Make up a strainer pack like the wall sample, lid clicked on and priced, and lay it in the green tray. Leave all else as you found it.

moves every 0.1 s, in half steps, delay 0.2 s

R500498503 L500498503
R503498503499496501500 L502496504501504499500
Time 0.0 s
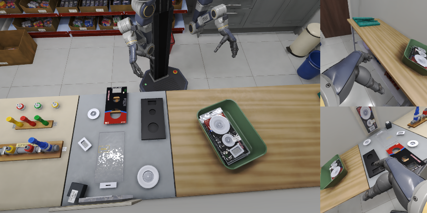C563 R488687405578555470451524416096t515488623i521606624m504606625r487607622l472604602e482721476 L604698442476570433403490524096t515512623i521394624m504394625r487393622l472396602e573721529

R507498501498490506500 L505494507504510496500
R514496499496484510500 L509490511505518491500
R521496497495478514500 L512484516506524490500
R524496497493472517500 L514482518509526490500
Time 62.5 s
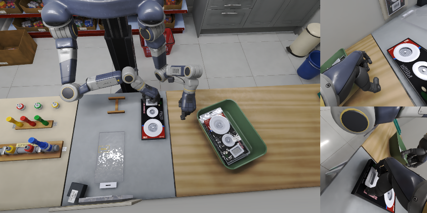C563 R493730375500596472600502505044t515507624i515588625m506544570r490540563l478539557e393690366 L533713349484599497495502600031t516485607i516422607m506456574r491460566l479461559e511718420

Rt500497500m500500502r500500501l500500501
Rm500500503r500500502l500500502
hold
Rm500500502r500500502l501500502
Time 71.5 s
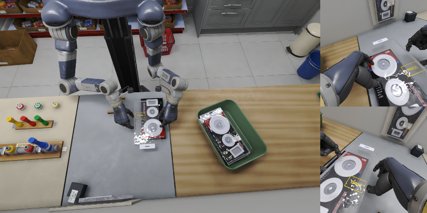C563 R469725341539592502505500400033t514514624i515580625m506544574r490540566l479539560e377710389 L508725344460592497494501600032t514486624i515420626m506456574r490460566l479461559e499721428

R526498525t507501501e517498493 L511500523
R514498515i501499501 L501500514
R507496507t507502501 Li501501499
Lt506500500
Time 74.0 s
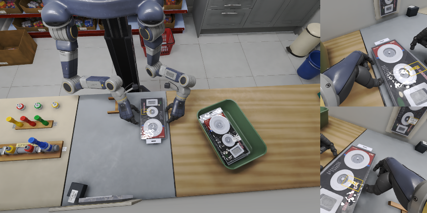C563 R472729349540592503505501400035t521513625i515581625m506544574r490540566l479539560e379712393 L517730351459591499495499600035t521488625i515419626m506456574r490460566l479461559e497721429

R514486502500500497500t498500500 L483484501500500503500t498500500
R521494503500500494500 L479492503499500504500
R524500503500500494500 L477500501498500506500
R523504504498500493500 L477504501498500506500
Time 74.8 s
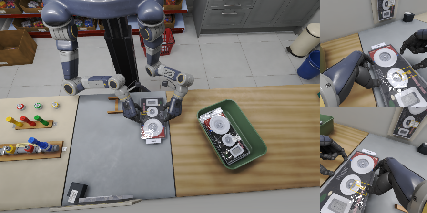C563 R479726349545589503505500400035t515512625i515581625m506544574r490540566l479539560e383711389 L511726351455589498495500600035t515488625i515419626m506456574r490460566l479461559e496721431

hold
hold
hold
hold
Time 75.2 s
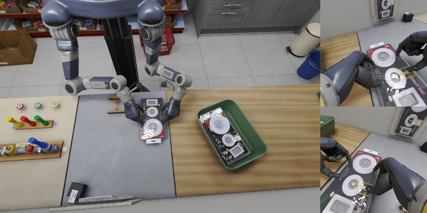C563 R481728349547588503505500400035t515512625i515581625m506544574r490540566l479539560e383711390 L510728351453588497495500600035t515488625i515419626m506456574r490460566l479461559e494721432

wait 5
R497500500 L496498502
hold
hold
hold
R499502501 L499502501
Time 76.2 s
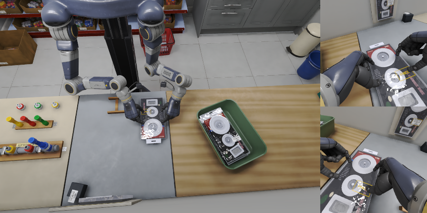C563 R481728349547588503505500400035t515512625i515581625m506544574r490540566l479539560e383711390 L509728351453588497495500600035t515488625i515419626m506456574r490460566l479461559e494721432

R499506501 L496506502
R497508503 L496508502
R497508503 L496508502
R499512501 L496512502
R499514501 L496514502
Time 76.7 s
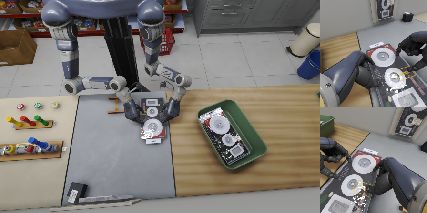C563 R481729349547588503505500400035t516513624i515581625m506544574r490540566l479539560e383712391 L509729351453588497495500600035t515488625i515419626m506456574r490460566l479461559e494721432

R499516501t498500500i499500501 L493516502
R500518503i499500501 L493518502i499499499
R500518503t497500500 L493518502t499500500
Rt496500500
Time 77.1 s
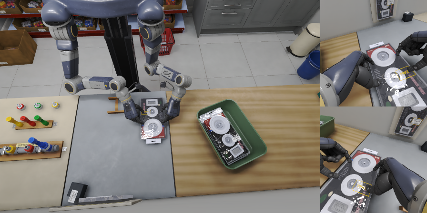C563 R480729349547588502506500400035t517512624i516581625m506544574r490540566l479539560e382712391 L509729351454589497495500600035t516488624i516419626m506456574r490460566l479461559e494721432

hold
Rt495499500
R500514503 L492514501
R499496501t494499500i498500500e502494486 L493500502t498501500
R496474496500498506500t494495500i498505500 L494484500499500501500t499496501i500504501
R486458482493492507500t496485499i499514499 L500470494499500501500t499488500i500512500
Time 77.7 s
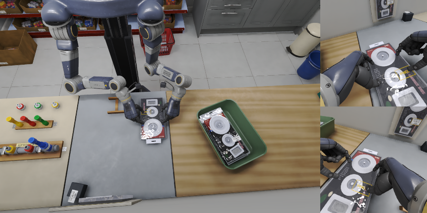C563 R480729349548588502505499400035t517513624i516581626m506544574r490540566l479539560e382712392 L509729351454589498495500600035t516487624i515418625m506456574r490460566l479461559e494721432

R473456470488486513500t502486500i501513500 L504462490t500488500i500512500
R461472457483482519500t503491500 L508456485t500489500i500512500
R453488445479478524500i501502500 L510454480t501494499i501507499
R444498434476474527500t502500500e453470474 L510464480t503477493i504524493m500500497r500500497l500500498
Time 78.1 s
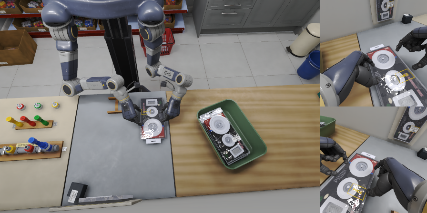C563 R478724346543590501509497400049t511503624i514591626m506544574r490540566l479539560e381709385 L509725349453588498495500600024t514480625i515426625m506456574r490460566l479461559e497721429

R436500424473470530500e445464472 L506476484t500497500i500502500m499500500r500499500l500500501
R432498423471470533500e445464475 L501486493t501490497i501510497m500500499r500500499l500500499
R433498425471470533500e448462478 Lt499509503i498490503m500500502r500500501l500500501
R435498426471468533500e448458480
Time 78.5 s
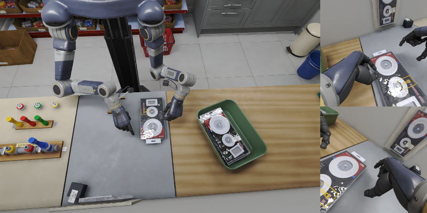C563 R465721330523597490532483407056t515498624i515595626m506544574r490540566l479539560e372702380 L511717345453588498495500600000t516462621i518445622m506457573r490460565l479461559e504720423

R433500425471468533500e448456483 Lm500500501r500500501
R433502425471470533500e451454486
R433502425471470533500
R432500426471468533500
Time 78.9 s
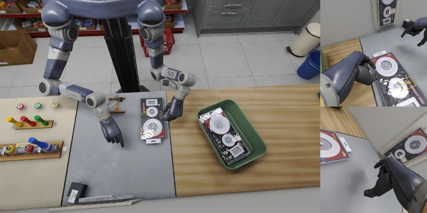C563 R449721312502596472558476422056t515498624i515595625m506544574r490540566l479539560e360693375 L511716345453588498495500600008t515470624i516437625m506456575r490460566l479461559e504720422

R430500425471468533500
R430502425471470533500
R433504425471470533500e471434482
R435504426472468531500
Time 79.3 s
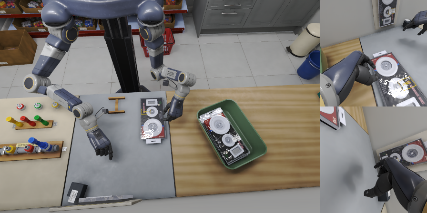C563 R434721294488586450580479444056t515498624i515595625m506544574r490540566l479539560e351682373 L511716345453588498495500600009t515470624i516436625m506456574r490460566l479461559e504720422

R433502427472470531500
R441500437476474527500
R453500450480478522500
R467498465485486516500
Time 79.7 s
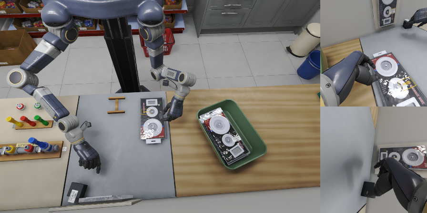C563 R418722277482569430594491467056t515498624i515595625m506544574r490540566l479539560e345667369 L511716344453588498495500600009t515470624i516436625m506456574r490460566l479461559e504720422

R479500479491492510500
R491500492496494504500
R499498499
hold
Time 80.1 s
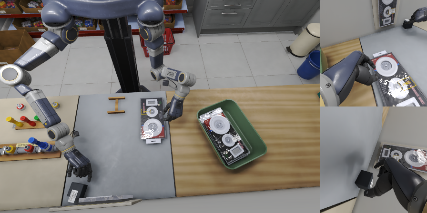C563 R410722268483559421598501479056t515498624i515595625m506544574r490540566l479539560e346657365 L511716344453588498495500600009t515470624i516436625m506456574r490460566l479461559e504720422

hold
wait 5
R502498504 L503500503
hold
hold
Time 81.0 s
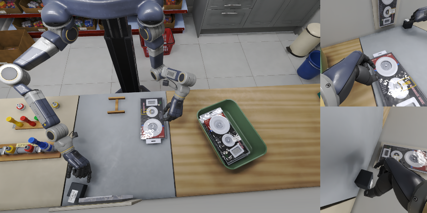C563 R410722267483558421598501481056t515498624i515595625m506544574r490540566l479539560e347656365 L511716345453588498495500600009t515470624i516436625m506456574r490460566l479461559e504720422

R500500503
hold
R500500500
R498506485499500499500
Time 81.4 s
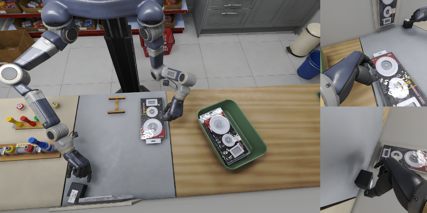C563 R410722267483558421598502481056t515498624i515595625m506544574r490540566l479539560e347656365 L512716345453588498495500600009t515470624i516436625m506456574r490460566l479461559e504720422

R495514466497500497500
R493516459
R495516461499500499500
R495512469
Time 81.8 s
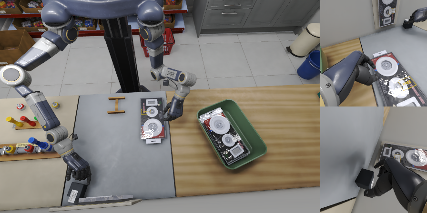C563 R410724263484558420598500481056t515498624i515595625m506544574r490540566l479539560e350655362 L512716345453588498495500600009t515470624i516436625m506456574r490460566l479461559e504720422

R496506478
R497500489
hold
hold
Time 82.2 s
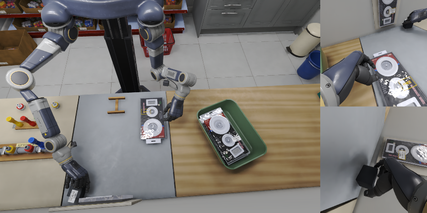C563 R409727256484558420598500481056t515498624i515595625m506544574r490540566l479539560e359653358 L512716345453588498495500600009t515470624i516436625m506456574r490460566l479461559e504720422

Rt500505500i500496500
R500500503i500495500
Rt500505500
Rt500505500i500496500
Rt500505500i500495500
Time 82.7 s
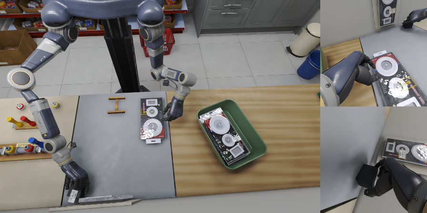C563 R408727255484558420598500481051t515502624i515592625m506544574r490540566l479539560e360653357 L512716345453588498495500600009t515470624i516436625m506456574r490460566l479461559e504720422

Rt500505500
Rt500505500i500495500
Rt500504500i500495500
Rt500499500i500495500
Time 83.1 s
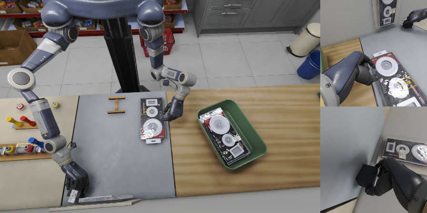C563 R408727255484558420598500481043t515507624i515586625m506544574r490540566l479539560e360653357 L512716345453588498495500600009t515470624i516436625m506456574r490460566l479461559e504720422

Rt500499500i500495500
Rt500505500
Rt500517499i501485498m500500497r500500498l500500498
Rt501527496i502475495r500500497l501500497
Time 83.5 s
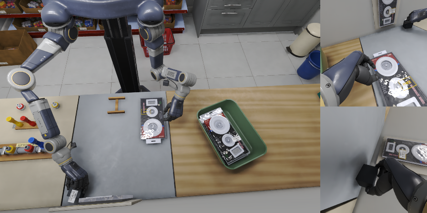C563 R409727255484558420598500481040t515508624i515582626m506544574r490540566l479539560e360653357 L512716345453588498495500600009t515470624i516436625m506456574r490460566l479461559e504720422

Rt502530495i503472494m500500497
Rt502531494i503470493m500500497r500500497l501501497
Rm500500497r500500497
Rm500500497l500500498
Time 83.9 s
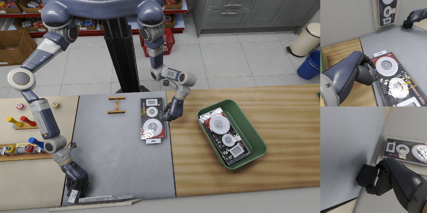C563 R408727255484558420598500481036t515511624i515580625m506544571r490540563l479539557e360653357 L512716345453588498495500600009t515470624i516436625m506456574r490460566l479461559e504720422

Ri504470493m500500497r500500497l500500498
hold
Rm500500497r500501497l500501498
hold
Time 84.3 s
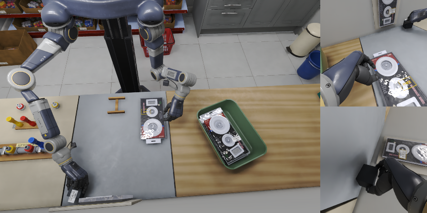C563 R408727255484558420598500481035t515511624i515580625m506544567r490540560l479540554e360653357 L512716345453588498495500600009t515470624i516436625m506456574r490460566l479461559e504720422

R500496503m500500497r500501498l500501498
R500492503
R500488503
R500486503m500501499r499501499l500501499
R500482503
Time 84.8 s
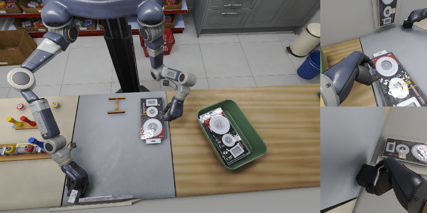C563 R408727255484558420598500481035t516511624i516580625m506544563r490541557l478541552e360652357 L512716344453588498495500600009t515470624i516436625m506456574r490460566l479461559e504720422

R502478504497500500500
R500480506t498530494r500502499
hold
hold
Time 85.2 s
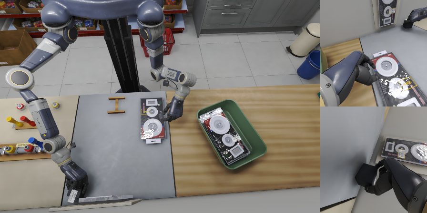C563 R408725255484558420598500481036t519511625i516580625m506545563r490542556l478542551e359651357 L512716344453588498495500600009t515470624i516436625m506456574r490460566l479461559e504720422

R502486504
Rt496530494
L500498503
hold
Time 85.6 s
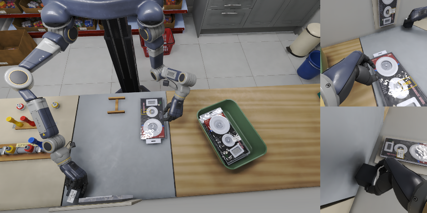C563 R408724255484557419598500481036t519511625i516580625m506545563r490543555l478542551e359651358 L512716344453588498495500600009t515470624i516436625m506456574r490460566l479461559e504720422

hold
hold
hold
Rt495530494
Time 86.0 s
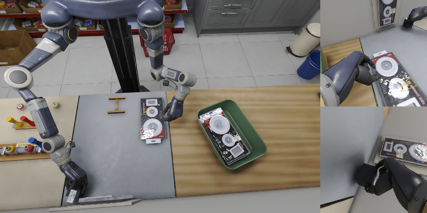C563 R408724255484557419598500481036t519511625i516580625m506545563r490543555l478542551e359650358 L511716344453588498495500600009t515470624i516436625m506456574r490460566l479461559e504720422

R502492507
hold
hold
hold
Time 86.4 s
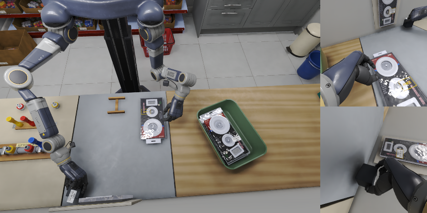C563 R408724255484557419598500481036t518511625i516580625m506545563r490543555l478542551e359650358 L511716344453588498495500600009t515470624i516436625m506456574r490460566l479461559e504720422

R508492518500496500500t497534492i503466491
R517492529500494500500t497535491i503465490
R525492541500490500500
R528492549500488500500
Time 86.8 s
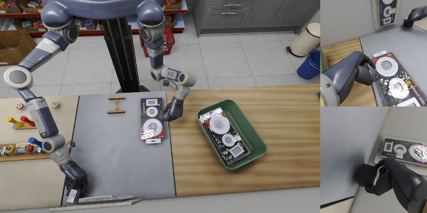C563 R409724256485557419598500482036t517512625i517580626m506545563r490543555l478542551e358650358 L511716344453588498495500600009t515470624i516436625m506456574r490460566l479461559e504720422

R536492556499484499500
R539494561500482500500 L497498500
R539494561500480500500 L486500485507496504500
R536492559500478500500 L473500468516490509500
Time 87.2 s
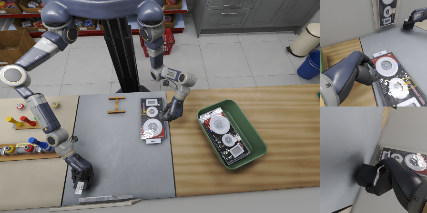C563 R416723265493557418600500491036t516512624i517580626m506545563r490543555l478542551e352652361 L511716344453588498495500600009t515470624i516436625m506456574r490460566l479461559e504720422

R530494556500476500500 L457500449526484513500
R526494552500476500500 L445500435532480515500
R521494548500478500500 L436500427535478518500
R520492544500478500500 L433500425537476519500e524468422
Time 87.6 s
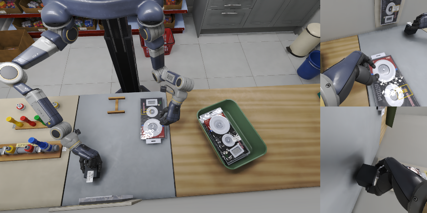C563 R424723277506557418600500507036t516512624i517580626m506545563r490543555l478542551e349650362 L506716337448585505489487599009t515470624i516436625m506456574r490460566l479461559e508718416

R518494546500476500500 L432500423537476519500
R520492544499476499500 L435500423537476519500
R520494547500474500500e515474492 L435500423538476520500
R518494548500472500500t499535492e521472489 L435500423539476519500
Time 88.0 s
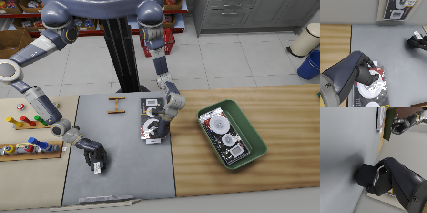C563 R429723287520557421597500524036t516512624i517580626m506545563r490543555l478542551e349645362 L491716321435574518477458588009t515470624i516436625m506456574r490460566l479461559e512712400

R520492547500472500500e515480492 L435500423538474518500
R520492547500474500500e511490494 L433502425537474519500
R518494543500476500500e507500495 L436502430534476519500
R515494537500478500500e503508497 L442502435531478517500
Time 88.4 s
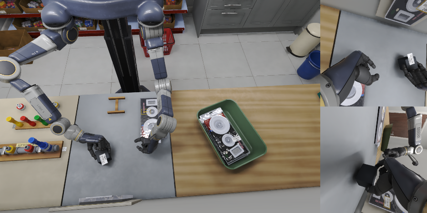C563 R434723296536557426590500544036t516512624i517580626m506545563r490543555l478542551e351640362 L475716303422557525471431566009t515470624i516436625m506456574r490460566l479461559e509700381

R512494529500484500500 L445506451528482514500
R508496524500488500500 L449510470525484511500
R508502521499490499500 L454516497515488508500
R507506517499492499500 L462522522507494504500
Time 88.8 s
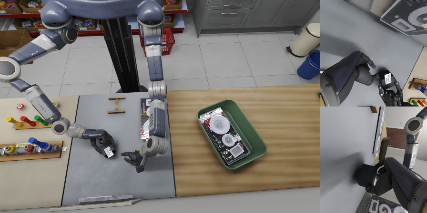C563 R438723304547557433582500557036t516512624i517580626m506545563r490543555l478542551e351641361 L461717289412540524472413542009t515470624i516436625m506456574r490460566l479461559e501684367

R503508511 L472522531
R500506506 L482512527
L493506517
hold
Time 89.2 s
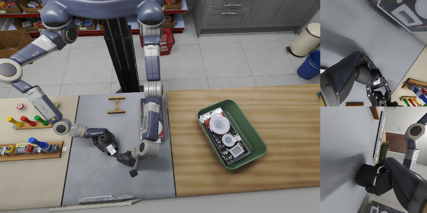C563 R439726307551557436578500562036t516512624i517580626m506545563r490543555l478542551e352643361 L452721291409535523474409533009t515470624i516436625m506456574r490460566l479461559e497685368

hold
hold
R502496504
Rt500535491
hold
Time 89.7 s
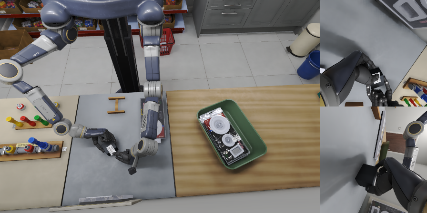C563 R439726306551557435579499562036t516511624i517580625m506545563r490543555l478542551e352643361 L451722292409535523474409533009t515470624i516436625m506456574r490460566l479461559e497688369

hold
hold
hold
L502496504
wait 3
L495498512
L488498519
L484498521
L484498521499500501500
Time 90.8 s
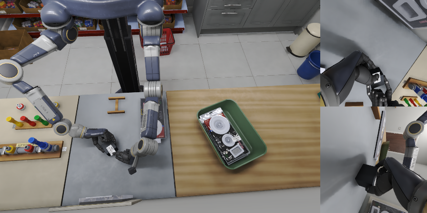C563 R439726306551557436579499562036t516511624i517579625m506545563r490543555l478542551e352643361 L451722292409535523474409533009t515470624i516436625m506456574r490460566l479461559e497688370

L486498519
L490498515
L495498509
hold
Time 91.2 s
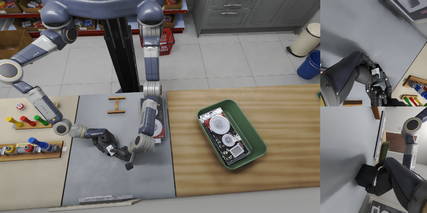C563 R439726306551557436579499562036t516511624i516579625m506545563r490543555l478542551e352643361 L447722297409535522474409533009t515470624i516436625m506456574r490460566l479461559e495693373

hold
Rt501536492 Lt500495500i500503500
hold
Lt500495500i500503500
Lt500496500i500504500
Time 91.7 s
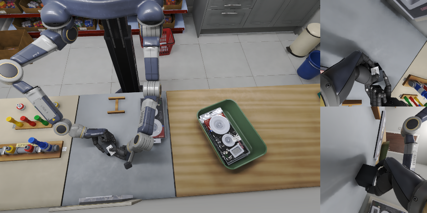C563 R439726306551557436579499562036t516511624i516579625m506545563r490543555l478542551e352643361 L446722297409534522474409533008t515470624i516436625m506456574r490460566l479461559e495693373

Lt500496500
Lt500496500i500504500
Lt499496500i500504500
Lt499496500i500504500
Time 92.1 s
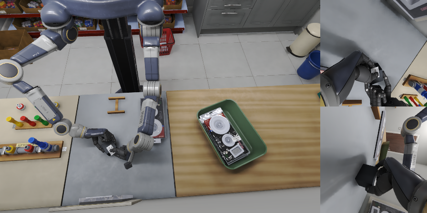C563 R439726306551557436579499562036t517511624i517579625m506545563r490543555l478542551e352643361 L446722297409534522474409533000t515464624i516441625m506457574r490460566l479461559e495693373

Lt500496500i501504500
Lt500497500i500505500
Lt500499500i500503500
Lt501494498i501505498m500500498r500500499l500500499
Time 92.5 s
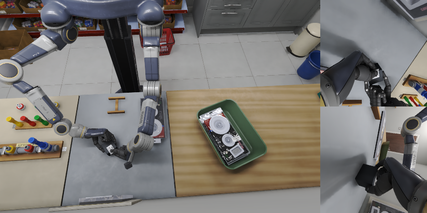C563 R439726306551557436579499562036t517511624i516579625m506545563r490543555l478542551e352643361 L447722297409534522474409533000t515459624i516445626m506457574r490460566l479461559e495693373

Lt501492497i501506497m500500497r500500497l500500497
L499500504t501489497i501505498m500500497l501500497
L500500503i501506498m500500497r500500497
Lt501489497i501505498m500500497r500500497l501499498
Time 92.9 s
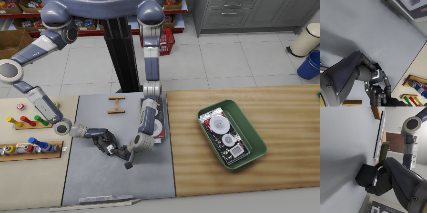C563 R439726307551557436579500562036t517511624i516579625m506545563r490543555l478542551e352643361 L447722297409534522474409533000t515460625i517448626m506456573r490460565l478461558e495693373

Lm500500497l500500498
L500498503m500500497r500500497l500500498
L500500500m500500497l500500498
hold
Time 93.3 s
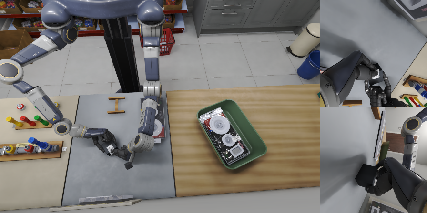C563 R439726307551557436579500562036t517511624i516579625m506545563r490543555l478542551e352643361 L447722297409534522474409533000t515459625i517449625m506456569r490460561l479460555e495693373

Lt501489497m500499498r500499498l500499499
hold
L501498501
Lm500500499r499499499l500499499
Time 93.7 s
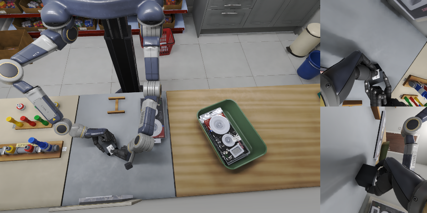C563 R439726307551557435579500562036t517511624i516579625m506545563r490543555l478542551e352643361 L447723297409534523474409533000t515459625i517449625m506456566r490460559l479460553e495693373

L501496501499498499500
L500494503496498496500
L500492503493500496500
L499492504494500495500
